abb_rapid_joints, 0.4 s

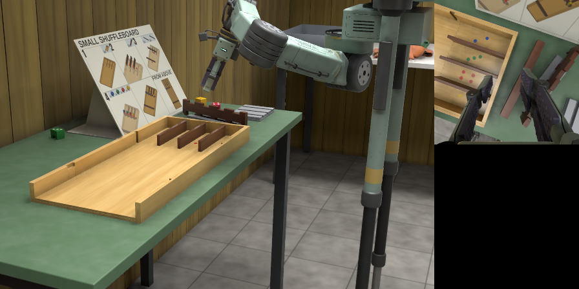R joints -72 105 67 133 86 94 -83, 628 43 154, 36 14 -92, 35 -94 -1, 46. Torso joints 608. Base. Camera -140 1724 543, 38 -87 -30, -91 -41 1
MoveAbsJ [-72.3,104.5,67.3,133.1,86.3,94.0,-83.5], vmax, fine, tool0;
g_MoveTo 46.4;
Set_torso [607.9];
Set_base [0.0,0.0,0.0];

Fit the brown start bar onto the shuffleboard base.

MoveAbsJ [-69.9,101.9,65.7,130.9,85.6,91.2,-67.3], vmax, fine, tool0;
Set_base [-0.1,0.0,0.0];
